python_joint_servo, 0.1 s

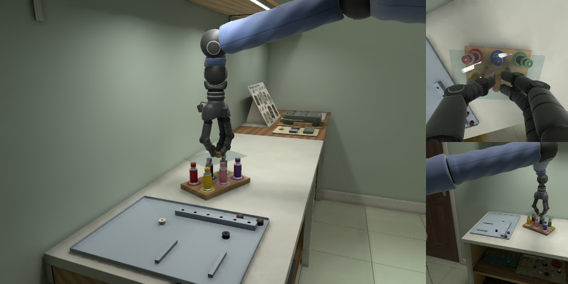R joints 114 58 -133 77 -72 17 -139, 790 -690 136, 0 0 -100, -43 -90 0, 8, tips 0 -15 176, 15 16 177, -15 16 177. Torso joints 702. Base. Camera 408 299 450, 36 -90 -26, -93 -37 -1
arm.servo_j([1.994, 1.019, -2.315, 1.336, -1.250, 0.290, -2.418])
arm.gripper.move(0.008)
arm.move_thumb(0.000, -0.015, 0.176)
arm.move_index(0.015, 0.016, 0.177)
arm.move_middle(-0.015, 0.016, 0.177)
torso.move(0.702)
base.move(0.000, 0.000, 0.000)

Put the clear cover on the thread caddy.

arm.servo_j([1.987, 1.019, -2.314, 1.337, -1.245, 0.288, -2.417])
arm.gripper.move(0.000)
arm.move_thumb(0.000, 0.002, 0.168)
arm.move_index(0.015, 0.002, 0.171)
arm.move_middle(-0.015, 0.002, 0.171)
